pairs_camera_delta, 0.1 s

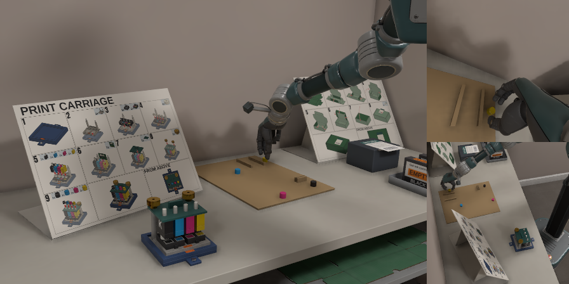R 169 35 1438, -1 96 27, -17 -27 95, 31, tips 15 24 125, 24 70 126, 7 70 126, -10 40 66, -22 39 59. Base. Camera 445, 1 -97 -26

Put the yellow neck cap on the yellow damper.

position x=+0 y=+5 z=+2 grip=-6 thumb thumb_x=+0 thumb_y=+2 thumb_z=+0 index index_x=+0 index_y=-2 index_z=+0 middle middle_x=+0 middle_y=-2 middle_z=+0 ring ring_x=-1 ring_y=+0 ring_z=+0 little little_x=+1 little_y=+1 little_z=-1 | base forward=+0 left=+0 turn_left=+0.0
